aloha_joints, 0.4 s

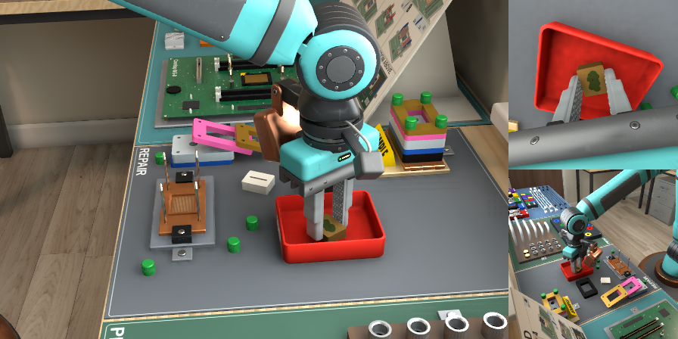R joints -23 14 103 0 63 -122, 702 280 21, 0 1 -100, -57 -82 -1, 29. Camera 851 -328 506, -31 78 -55, 94 35 -3
[-0.410, 0.242, 1.799, 0.004, 1.093, -2.125, 0.26]

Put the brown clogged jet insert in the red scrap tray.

[-0.410, 0.243, 1.799, 0.003, 1.094, -2.124, 0.43]
